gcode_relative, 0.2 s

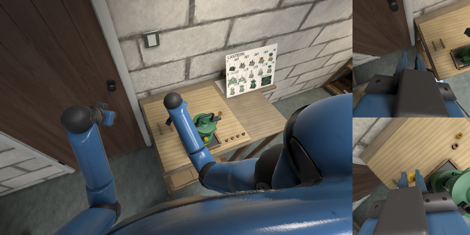R 573 -224 212, 43 -29 -85, -56 -83 0, 22. L 532 95 368, 60 -16 -79, -47 -87 -18, 24. Base. Camera 97 -26 885, 52 -20 -83, -36 -93 0

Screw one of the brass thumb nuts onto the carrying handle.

T1 G91 G1 X-49.7 Y-3.0 Z25.4 A-0.3 B-0.1 C-1.6 S17.6
